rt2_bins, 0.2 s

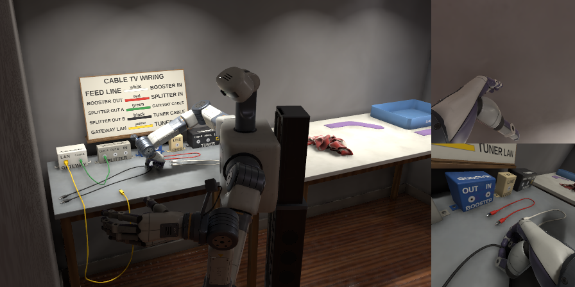R 456 -580 -5, 28 -26 -93, -68 -73 0, 0, tips 18 33 106, 19 51 107, 7 43 74, -10 40 66, -22 39 60. L 369 502 385, 75 -66 1, -66 -75 -9, 96, tips 15 12 123, 21 -106 124, 4 -106 125, -13 -107 122, -28 -104 102. Base. Camera 201 1313 849, -4 -93 -36, -100 4 0

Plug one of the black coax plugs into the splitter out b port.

0 128 128 128 128 128 128 254 128 128 128 128 126 128 128 128 128 128 128 128 128 128 128 128 128 128 128 128 128 0 128 128 128 128 128 128 128 128 128 128 128 128 128 128 128 128 128 128
